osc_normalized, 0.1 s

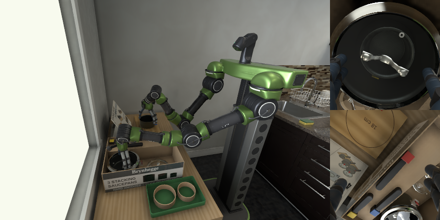R 593 -211 251, 1 -1 -100, -71 70 -1, 124, tips 0 -71 146, 12 70 146, -12 70 146. L 775 37 124, 0 1 -100, 32 -95 -1, 122, tips 0 71 147, 12 -68 148, -12 -68 148. Base. Camera 730 784 768, -24 -88 -40, -97 25 3

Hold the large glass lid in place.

[0.000, 0.000, 0.000, 0.000, 0.000, 0.000, -0.96, 0.000, 0.000, 0.000, 0.000, 0.000, 0.000, 0.000, 0.000, 0.000, -0.007, -0.004, 0.107, 0.030, -0.013, -0.014, -1.00, 0.000, 0.000, 0.000, 0.000, 0.000, 0.000, 0.000, 0.000, 0.000, 0.000, 0.000, 0.000]
